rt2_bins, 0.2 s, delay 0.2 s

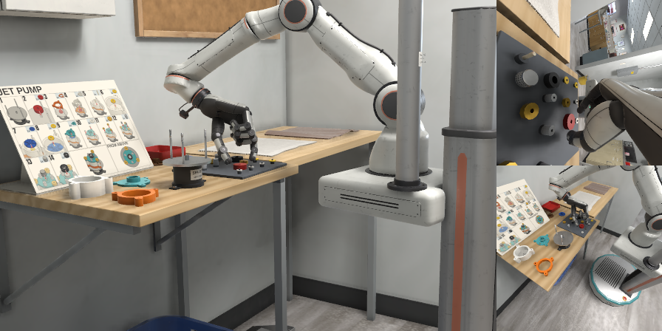R 466 188 894, -52 24 -82, -46 -89 3, 30, tips 21 31 177, 21 102 178, 9 61 106, -14 57 94, -30 56 85. Base. Camera -777 1357 1174, 71 -68 -18, -70 -72 -2

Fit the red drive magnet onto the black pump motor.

0 128 128 125 128 128 128 200 128 128 128 128 128 128 128 128 128 128 128 128 128 128 128 128 128 128
